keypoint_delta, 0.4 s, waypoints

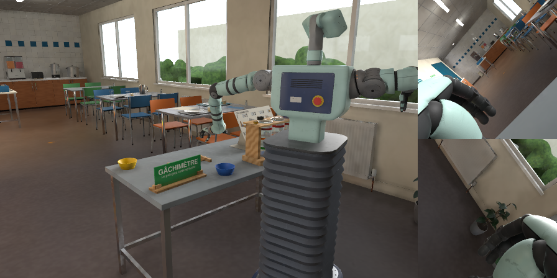R 980 250 1548, 0 100 0, 57 0 82, 26, tips 13 21 104, 18 59 105, 3 59 105. L -35 520 2028, -30 88 37, 55 47 -68, 31, tips 13 -17 105, 17 -61 106, 3 -61 105. Base. Camera 621, 0 25 97, 100 1 0

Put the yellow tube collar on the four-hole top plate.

R502501500498499496503500504t500500500i500500500m500500500 L502499500502502497497497503t500500500 B461523530
